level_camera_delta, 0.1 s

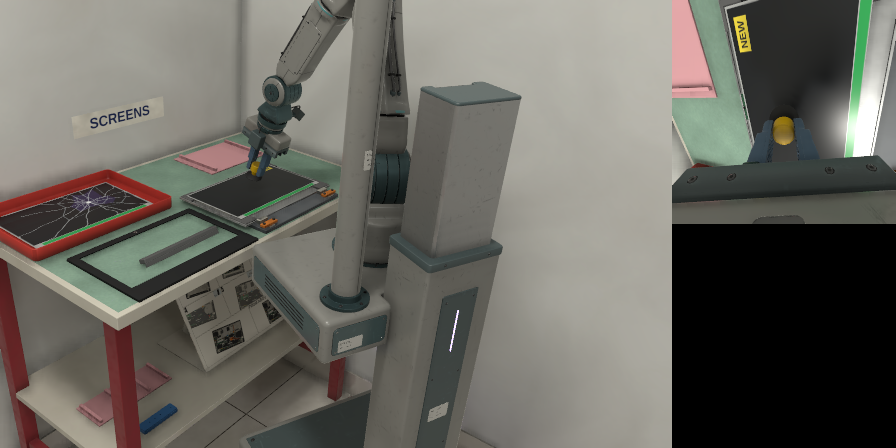R -152 592 1445, -27 94 19, 77 33 -55, 24. Base. Camera 669, 3 45 89, 100 -8 0

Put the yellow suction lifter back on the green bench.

R456495510494500494490
